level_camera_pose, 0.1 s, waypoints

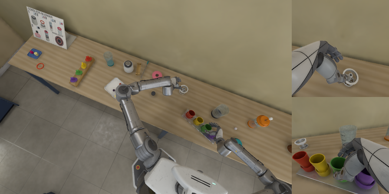R 549 1263 220, -45 76 46, 70 -1 71, 52, tips 13 16 134, 25 85 136, 7 85 136, -11 86 131. L 320 1184 574, 64 77 5, 7 0 -100, 51, tips 13 -17 134, 25 -84 136, 7 -85 136, -11 -85 131. Base. Camera 1365, 2 93 36, 100 -2 0
R637816305455576546570499571052t500500500i500500500m500500500r500500500 L580796394564577505507500400051t500500500i500500500m500500500r500500500 B500500500

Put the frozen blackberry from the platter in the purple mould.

R640801310461576551578499562052m500499500 L580796393564576504506500400051t499501500
